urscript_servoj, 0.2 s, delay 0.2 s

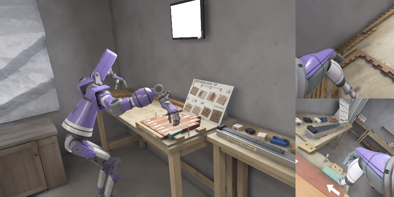R joints 127 98 -77 76 53 -87 57, 330 -743 125, 0 0 -100, 10 -99 0, 46, tips 15 16 125, 20 77 125, 4 77 125, -13 78 122. L joints 137 90 -81 126 82 -80 37, 438 343 152, 0 0 -100, -100 0 0, 96, tips 15 12 123, 21 -106 124, 4 -106 125, -13 -107 122. Torso joints 350. Base. Camera -442 -1888 703, 45 85 -28, 87 -49 -10
servoj([2.2096, 1.7182, -1.3392, 1.3254, 0.9312, -1.5226, 0.9889]) # right
rq_move(133) # right
set_thumb([0.015, 0.016, 0.125]) # right
set_index([0.020, 0.077, 0.125]) # right
set_middle([0.004, 0.077, 0.125]) # right
set_ring([-0.013, 0.078, 0.122]) # right
servoj([2.3897, 1.5715, -1.4106, 2.2043, 1.4382, -1.3910, 0.6448]) # left
rq_move(0) # left
set_thumb([0.015, 0.012, 0.123]) # left
set_index([0.021, -0.106, 0.124]) # left
set_middle([0.004, -0.106, 0.125]) # left
set_ring([-0.013, -0.107, 0.122]) # left
set_torso([0.350])
set_base([0.000, 0.000, 0.0000])

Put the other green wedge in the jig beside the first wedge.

servoj([2.2100, 1.7128, -1.3339, 1.3298, 0.9244, -1.5337, 0.9913]) # right
rq_move(134) # right
set_index([0.020, 0.078, 0.125]) # right
set_ring([-0.013, 0.077, 0.122]) # right
servoj([2.3861, 1.5725, -1.4141, 2.1954, 1.4382, -1.3841, 0.6365]) # left
set_base([0.003, 0.004, 0.0000])
